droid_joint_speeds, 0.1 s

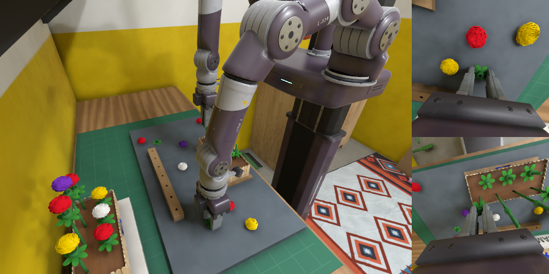R joints -20 30 36 109 0 5 21, 343 -87 164, 0 0 -100, 2 100 0, 14. L joints 3 63 33 67 0 17 0, 469 209 34, -1 0 -100, -5 100 0, 28. Torso joints 883. Base. Camera 643 526 564, -36 -74 -57, -90 44 0

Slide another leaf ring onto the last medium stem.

[-0.01, 0.12, 0.04, -0.08, 0.00, -0.08, 0.02, 1.00, 0.00, 0.00, 0.00, 0.00, 0.00, 0.00, 0.00, 0.70, 0.000, 0.000, 0.000, 0.00]
